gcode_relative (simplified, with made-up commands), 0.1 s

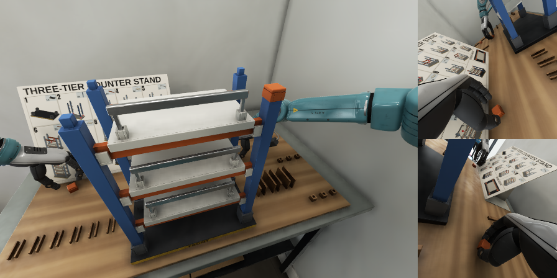R 601 -239 850, 0 0 -100, 61 79 0, 17, tips 15 33 123, 21 64 124, 4 65 125. L 613 286 876, 0 0 -100, -43 90 0, 38, tips 15 -20 124, 22 -73 125, 4 -73 125. Base. Head -16 38. Camera 192 -24 1279, 76 -22 -61, -27 -96 0

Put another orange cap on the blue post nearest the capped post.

T1 G91 G1 X-1.0 Y0.3 Z9.4 A0.0 B0.0 C0.0 S2.4
T1 M100 (middle) -0.1 -0.9 0.0
T2 G91 G1 X0.0 Y0.0 Z0.0 A0.0 B0.0 C0.0 S37.9
